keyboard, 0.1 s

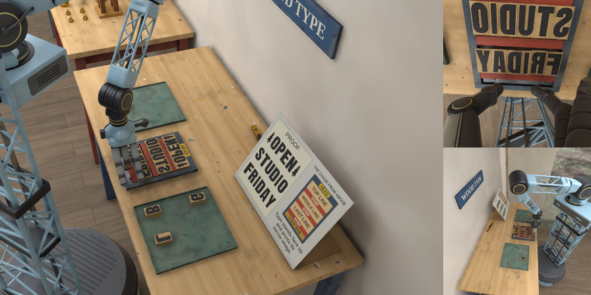R -285 1218 1150, -1 100 1, 40 1 -92, 55, tips 0 -40 176, 30 122 159, 0 38 178, -30 123 159. Base. Camera 2139, 4 71 71, 100 -5 0

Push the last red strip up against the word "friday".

> f5
